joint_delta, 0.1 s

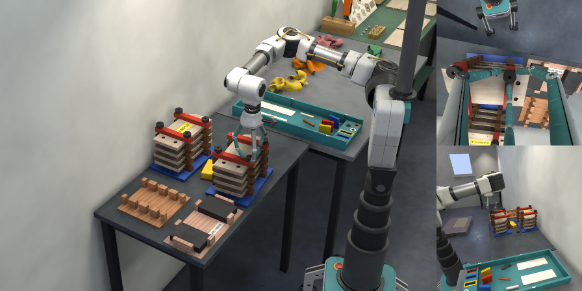R joints 103 19 -97 92 -80 86 -159, 481 50 195, 0 0 -100, 63 77 0, 40, tips 0 -27 199, 23 13 199, -23 13 199. Torso joints 354. Base. Camera 227 1748 1437, 18 -80 -57, -98 -22 0

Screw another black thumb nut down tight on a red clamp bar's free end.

R501500499499501499524494t500505500i496498500m505497500 B500500500
